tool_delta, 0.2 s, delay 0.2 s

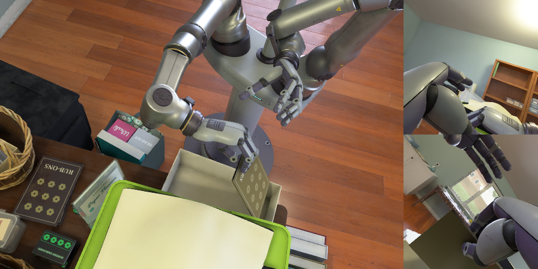R 179 731 362, 50 77 -41, 82 -57 -8, 0, tips 17 44 135, 23 61 138, 5 58 137, -12 56 133. L 205 625 465, -71 24 -66, -48 52 70, 106, tips 17 12 136, 28 -115 137, 5 -116 138, -18 -116 134. Camera 1033, 9 86 51, 99 -10 0

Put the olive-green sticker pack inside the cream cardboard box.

R501494508499501501501t498518493i499482492m500492495r500497499 L500500500
